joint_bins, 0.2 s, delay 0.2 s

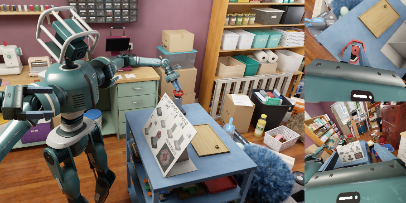R joints 23 65 48 115 -55 87 3, 312 -343 555, 60 78 -17, 76 -62 -17, 110. L joints 110 111 -109 81 -70 59 -46, 344 668 192, 62 -10 -78, -15 -99 0, 23. Torso joints 489. Base. Camera 895 -743 927, -41 77 -49, 87 49 4

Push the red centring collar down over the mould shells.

128 128 128 128 128 128 128 255 128 128 122 127 131 123 125 0 128 128 128 128
